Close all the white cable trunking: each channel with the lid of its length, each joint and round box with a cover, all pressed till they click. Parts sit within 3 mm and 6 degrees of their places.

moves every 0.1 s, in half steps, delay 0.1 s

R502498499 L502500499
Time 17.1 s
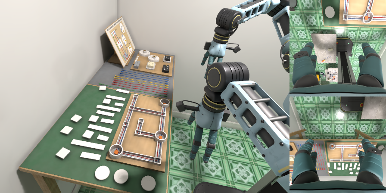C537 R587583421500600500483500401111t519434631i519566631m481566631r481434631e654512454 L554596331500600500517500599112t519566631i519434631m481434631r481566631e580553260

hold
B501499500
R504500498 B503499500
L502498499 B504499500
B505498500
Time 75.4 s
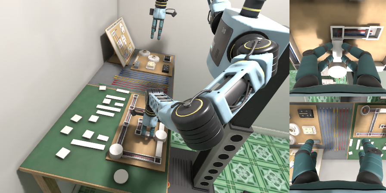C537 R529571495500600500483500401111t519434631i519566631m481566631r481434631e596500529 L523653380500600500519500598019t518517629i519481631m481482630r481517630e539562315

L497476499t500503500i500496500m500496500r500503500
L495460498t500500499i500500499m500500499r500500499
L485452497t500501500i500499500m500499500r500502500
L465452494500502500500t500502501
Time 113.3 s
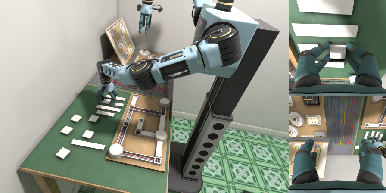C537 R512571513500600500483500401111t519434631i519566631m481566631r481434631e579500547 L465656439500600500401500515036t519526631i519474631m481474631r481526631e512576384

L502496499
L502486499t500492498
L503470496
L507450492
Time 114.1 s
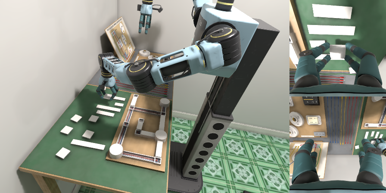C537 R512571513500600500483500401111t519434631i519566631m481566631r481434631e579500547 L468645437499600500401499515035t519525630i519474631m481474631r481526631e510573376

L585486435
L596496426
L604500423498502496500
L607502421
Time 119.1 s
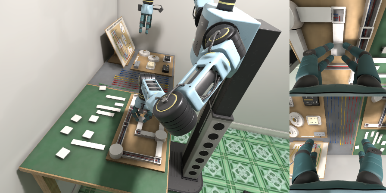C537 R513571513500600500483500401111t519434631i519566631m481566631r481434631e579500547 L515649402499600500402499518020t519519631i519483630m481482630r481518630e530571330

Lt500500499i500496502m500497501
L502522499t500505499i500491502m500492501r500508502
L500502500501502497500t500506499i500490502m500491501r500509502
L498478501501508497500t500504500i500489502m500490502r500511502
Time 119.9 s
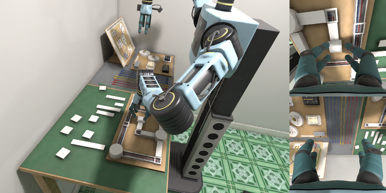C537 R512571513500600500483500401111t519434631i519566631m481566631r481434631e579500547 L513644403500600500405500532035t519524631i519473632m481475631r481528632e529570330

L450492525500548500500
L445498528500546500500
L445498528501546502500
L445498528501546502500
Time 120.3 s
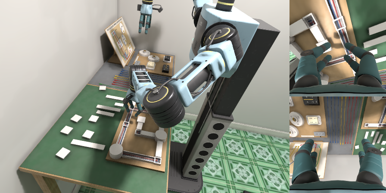C537 R512571513500600500483500401111t519434631i519566631m481566631r481434631e579500547 L504642408501600500418501558032t519524631i519476631m481476631r481524631e524569335

L446498527501548502500
L445498528501548502500
L445500528501548502500
L445500528501546502500
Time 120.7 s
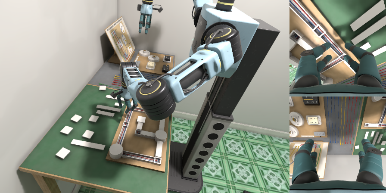C537 R512571513500600500483500401111t519434631i519566631m481566631r481434631e579500547 L494642413501600500438500579032t519524631i519476631m481476631r481524631e519569341

L444500526501546502500
L445498528501546502500
L445498528501548502500
L445498528501548502500
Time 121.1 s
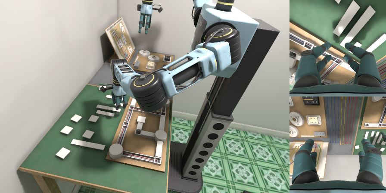C537 R512571513500600500483500401111t519434631i519566631m481566631r481434631e579500547 L484642418501600500463500593032t519524631i519476631m481476631r481524631e514569349

L445498528501548502500
L445500525501546502500
L452504524501546502500
L460510519501546502500
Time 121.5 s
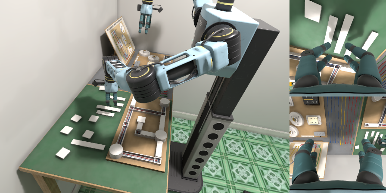C537 R512571513500600500483500401111t519434631i519566631m481566631r481434631e579500547 L474642423501600500492500600032t519524631i519476631m481476631r481524631e510568357

L471518514501540502500
L482524508501530502500
L492518502501518502500
hold
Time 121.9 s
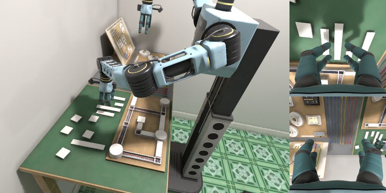C537 R512571513500600500483500401111t519434631i519566631m481566631r481434631e579500547 L468646425501600500515500599032t519524631i519476631m481476631r481524631e509568364

L502502499
hold
hold
L502522499
L502544499
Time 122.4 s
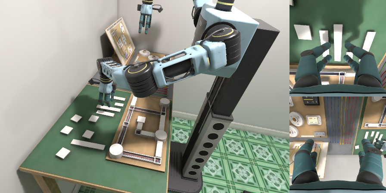C537 R512571513500600500483500401111t519434631i519566631m481566631r481434631e579500547 L468646425500600500517500599032t519524631i519476631m481476631r481524631e509569364

L504554498
L504546498
L504534498
L502524499
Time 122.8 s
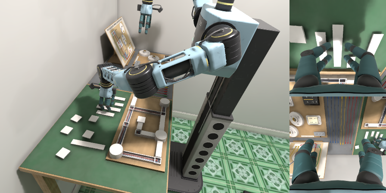C537 R512571513500600500483500401111t519434631i519566631m481566631r481434631e579500547 L468654425501600500516500599032t519524631i519476631m481476631r481524631e510572367

L502514499
hold
hold
Lt500496500i500505500m500505500r500494500
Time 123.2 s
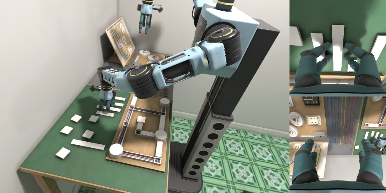C537 R512571513500600500483500401111t519434631i519566631m481566631r481434631e579500547 L468657425500600500516500599032t519524631i519476631m481476631r481524631e510573369

hold
Lt500496500m500505500
Lt500496501i500505500m500505500r500494500
Lt500496501i500505500m500505500
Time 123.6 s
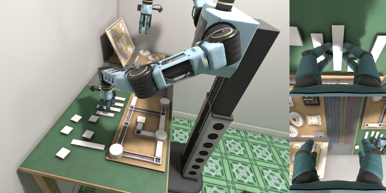C537 R512571513500600500483500401111t519434631i519566631m481566631r481434631e579500547 L468657426500600500516500599026t519520631i519479631m481480631r481520631e510573369

Lt500496499i500507498m500508498r500492498
Lt500486494i500523490m500523490r500477490
Lt500479489i500533482m500534481r500467481
L501500497t500482492i500529486m500529485r500471485
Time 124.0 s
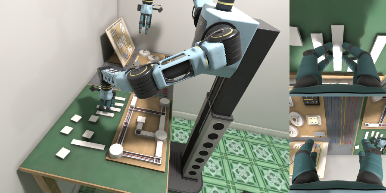C537 R512571513500600500483500401111t519434631i519566631m481566631r481434631e579500547 L468657426500600500517500599019t519517631i519482631m481482631r481517631e510573369

L502488499t500484493i500527487m500527486r500473486
L504470498t500484493i500528486m500528486r500472486
L505444493t500483492m500529485r500472485
L510428485
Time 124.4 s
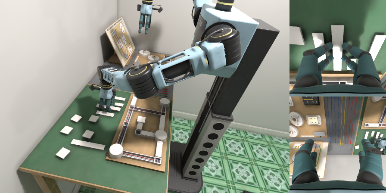C537 R512571513500600500483500401111t519434631i519566631m481566631r481434631e579500547 L468655426500600500517500599019t519517630i519482631m481482631r481517631e510572368

L518430467i500529485m500530484r500471484
L530442447t500482492i500530484m500531483r500470484
L543464424i500531483m500532482r500469483
L552482408t500481491i500532483
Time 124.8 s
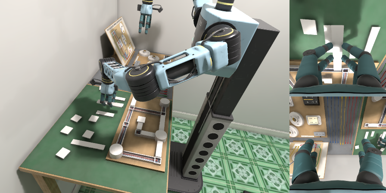C537 R512571513500600500483500401111t519434631i519566631m481566631r481434631e579500547 L472643420499600501517500599019t519517630i519482631m481482631r481517631e510567358

L560496394
L565500386r500468482e551474397
L569500385
L568500383499502498500
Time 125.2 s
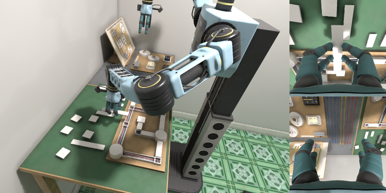C537 R512571513500600500483500401111t519434631i519566631m481566631r481434631e579500547 L482642401499600501517499599018t519517630i519482631m481482631r481517631e517564340

L568500383
L568500383i500532482m500533481
L569500385
L569500385
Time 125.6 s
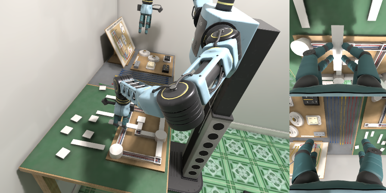C537 R512571513500600500483500401111t519434631i519566631m481566631r481434631e579500547 L493642381499600501517499598018t519517630i519482631m481482631r481517631e530558323

L568500383
L567500386
L560504398
L550508416
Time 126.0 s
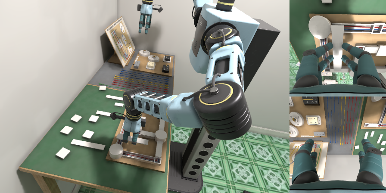C537 R512571513500600500483500401111t519434631i519566631m481566631r481434631e579500547 L505642361499600501517499598018t519517630i519482630m481482631r481517631e547549312

L535514440
L524518461
L514514479
hold
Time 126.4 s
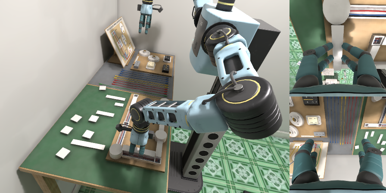C537 R512571513500600500483500401111t519434631i519566631m481566631r481434631e579500547 L511645351500600501517499598018t519517630i519482630m481482631r481517631e556544309

hold
hold
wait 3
L502500504
hold
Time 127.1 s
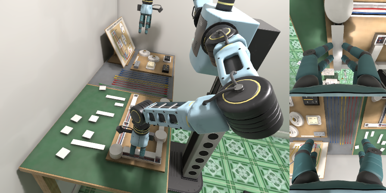C537 R512571513500600500483500401111t519434631i519566631m481566631r481434631e579500547 L512645350500600500517500598018t519517630i519482630m481482631r481517631e557544309

hold
L503498501
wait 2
L504508500500502500500
L506518499
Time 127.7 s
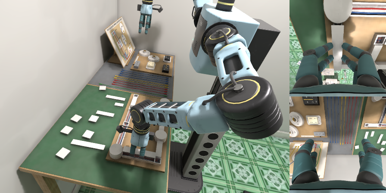C537 R512571513500600500483500401111t519434631i519566631m481566631r481434631e579500547 L512645350500600500517500598018t519517630i519482630m481482631r481517631e557544309

L507526501
L504526500
L503522501
L503518501
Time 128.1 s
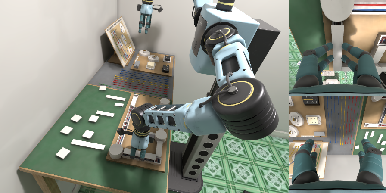C537 R512571513500600500483500401111t519434631i519566631m481566631r481434631e579500547 L512649350500600500518500598018t519517630i519482630m481482631r481517631e555546310

L503516501
L503514501
L503510501
L503508501i500533481m500534480r500467481
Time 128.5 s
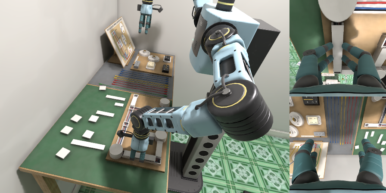C537 R512571513500600500483500401111t519434631i519566631m481566631r481434631e579500547 L512652350501600500518500598018t519517630i519482630m481482631r481517631e554547310

Lt500480491i500534481
hold
Li500534480m500535480
hold
L503504501
L503500501
L503498501
hold
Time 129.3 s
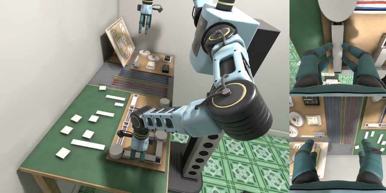C537 R512571513500600500483500401111t519434631i519566631m481566631r481434631e579500547 L512652350501600500518500598018t519517630i519482630m481482630r481517630e554547310

hold
Lt500485494i500527487m500527487r500474487
Lt500495499i500510497m500510497r500491497
Lt500501500i500499500m500499500r500501500
Lt500503500i500497500m500497500r500503500
Lt500504500i500496500m500496500r500504500
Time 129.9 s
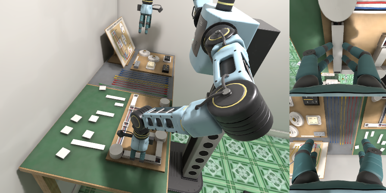C537 R512571513500600500483500401111t519434631i519566631m481566631r481434631e579500547 L512652350501600500518500598021t519518630i519481631m481481631r481518631e554547310

hold
Lt500502500
Lt500502500i500498500m500498500r500503500
Lt500502500m500498500r500503500
Lt500502500
Lt500502501i500499500r500502500
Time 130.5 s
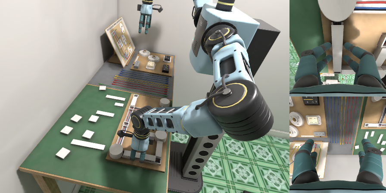C537 R512571513500600500483500401111t519434631i519566631m481566631r481434631e579500547 L513652350500600500518500598031t519523630i519476631m481476631r481524631e554547310

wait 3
L500498500
L502490499
L502482499
L504478500
L507480501
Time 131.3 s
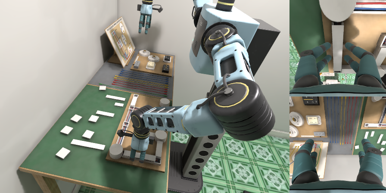C537 R512571513500600500483500401111t519434631i519566631m481566631r481434631e579500547 L512651350500600500518500598033t519525631i519475631m481476631r481525631e555546310

L506486499
hold
L503498501
Lt500495500i500505500m500504500r500496500
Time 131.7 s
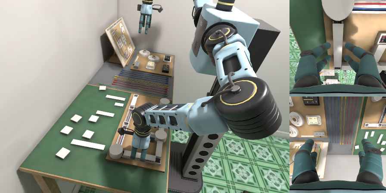C537 R512571513500600500483500401111t519434631i519566631m481566631r481434631e579500547 L513648350500600500518500598033t519525631i519475631m481476631r481525631e556545309

hold
Lt500494500i500505500m500504500r500496500
Lt500494500i500505500m500504500r500496500
Lt500494500i500505500m500504500r500496500
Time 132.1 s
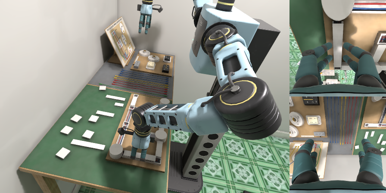C537 R512571513500600500483500401111t519434631i519566631m481566631r481434631e579500547 L513648350500600500518500598024t519520631i519480631m481479631r481522631e556545309

Lt500494500i500505500m500504500r500496500
Lt500494500i500505500m500504500r500496500
Li500505500m500504500r500496500
Li500505500m500504500r500496500
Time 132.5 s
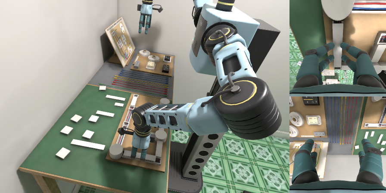C537 R512571513500600500483500401111t519434631i519566631m481566631r481434631e579500547 L513648350500600500518500598011t519513631i519485631m481483631r481517631e556545309

Lm500504500r500496500
Lm500504500r500496500
Lt500499500m500501500r500499500
Lt500496498i500506498m500505498r500495498
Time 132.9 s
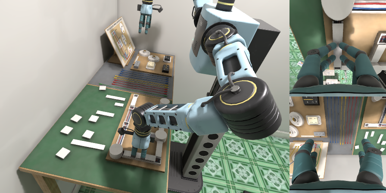C537 R512571513500600500483500401111t519434631i519566631m481566631r481434631e579500547 L513648350500600500518500598004t519510631i519490631m481488631r481512631e556545309

Lt500500499i500500501m500502500r500498500
Lt500501500i500499500
L503504501r500500501
L503510501
L503516501
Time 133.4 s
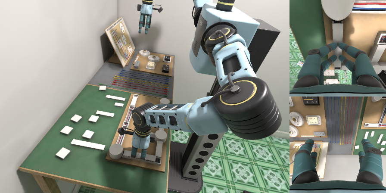C537 R512571513500600500483500401111t519434631i519566631m481566631r481434631e579500547 L513648350500600500518500598003t519510631i519491631m481490631r481510631e556545309

L502518499
L502524499
L501528497m500500501
L501528497
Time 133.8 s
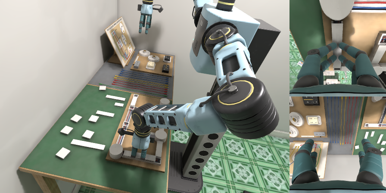C537 R513571513500600500483500401111t519434631i519566631m481566631r481434631e579500547 L513649350501600500518500598004t519510631i519490631m481490630r481509630e555545310

Li500501500m500499501r500502501
Lt500496498i500506498m500504499r500497499
L501528497502500504500t500494498i500509497m500507498r500493498
Lt500493497i500510496m500508498r500492498
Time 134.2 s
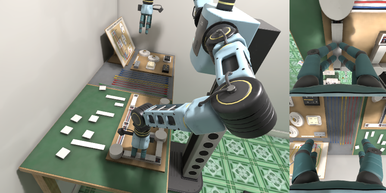C537 R513571514500600500483500401111t519434631i519566631m481566631r481434631e579500547 L513649350501600499518500598004t519510631i519490630m481489629r481509629e555546310

Lt500493497i500509496m500510497r500491497
L502522495t500492496i500507496m500510497r500492497
L502508495i500508496m500510497
L502496495t500491496i500509496m500511497r500493497
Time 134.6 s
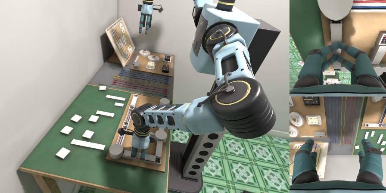C537 R513571514500600500483500401111t519434631i519566631m481566631r481434631e579500547 L513650351501600499519501598000t519509630i519497628m481491627r481504627e554546310

L502492495t500490496i500509495m500512496r500492496
Li500509495
L501494497t500496498i500502498m500505498r500498499
Lt500507500i500489502m500492502r500510502
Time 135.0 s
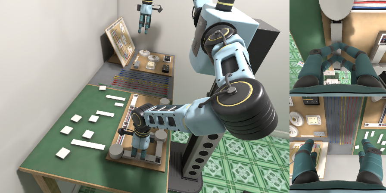C537 R512571513500600500483500401111t519434631i519566631m481566631r481434631e579500547 L513649350501600500519500598000t519509630i519497628m481493628r481504628e556545310

Lt500515501i500480503m500484503r500519503
Lt500515502i500481503m500483503r500518503
Lt500510501
hold
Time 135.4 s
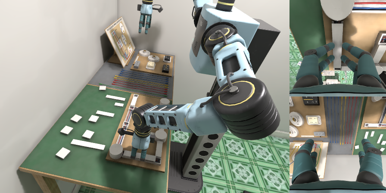C537 R512571513500600500483500401111t519434631i519566631m481566631r481434631e579500547 L513649350500600500518500598023t519521631i519482631m481481631r481519630e556545310

L503498501i500497500m500498500
L503500501
L503508501
L503518501
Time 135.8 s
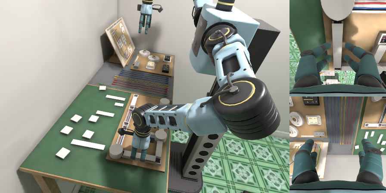C537 R512571513500600500483500401111t519434631i519566631m481566631r481434631e579500547 L513649350500600500518500598033t519525631i519476631m481476631r481524631e556545309

L502520499
L502518499
hold
hold
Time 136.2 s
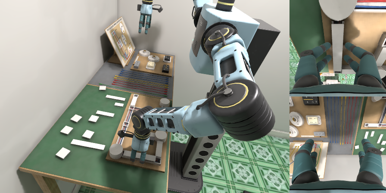C537 R512571513500600500483500401111t519434631i519566631m481566631r481434631e579500547 L513652350500600500518500598033t519525631i519476631m481476631r481524631e554546310

hold
Lt500495500i500505500m500505500r500495500
hold
Lt500495500i500505500m500505500r500495500
Lt500495500i500505500m500505500r500495500
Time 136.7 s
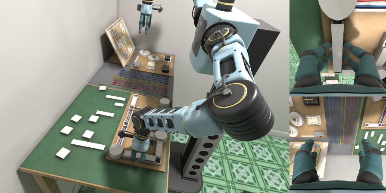C537 R512571513500600500483500401111t519434631i519566631m481566631r481434631e579500547 L513652350500600500518500598026t519521631i519479631m481479631r481521631e554547310

Lt500499500i500501500m500501500r500499500
Lt500490496i500516494m500517494r500484494
Lt500480491i500530485m500530485r500470485
Lt500478489i500534481m500534481r500466481
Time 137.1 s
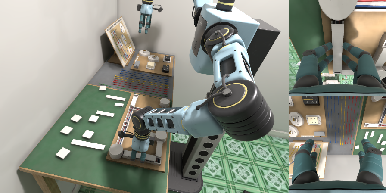C537 R512571513500600500483500401111t519434631i519566631m481566631r481434631e579500547 L513652350500600500518500598020t519518631i519482631m481482631r481518631e554547310

Lt500480490i500532482m500532482r500469483
L503498501t500486493i500525486m500525486r500475486
L503496501t500491497i500518492m500518492r500482492
L503494501t500494498i500513494m500513494r500487494
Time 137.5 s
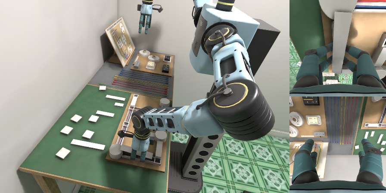C537 R512571513500600500483500401111t519434631i519566631m481566631r481434631e579500547 L513652350500600500518500598007t519512628i519488629m481488629r481511629e554546310

Li500512495r500487495
Lt500495498i500511495m500511495r500489495
Lt500496499i500509496m500510496r500490496
Li500508497m500508497r500491497
Lt500497499i500507497m500507497r500492497
L503492501t500498499i500506497m500506497r500493497
